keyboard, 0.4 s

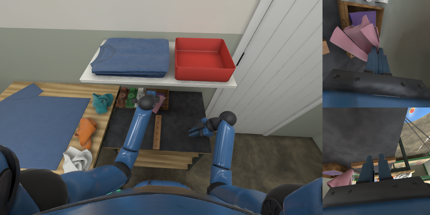R 177 705 318, -60 80 3, -5 0 -100, 15. L -45 628 537, 11 64 76, 9 -77 63, 4. Head 3 54. Camera 794, 0 81 58, 100 0 0

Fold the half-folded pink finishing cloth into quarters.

L> a3 w19 e3 x4
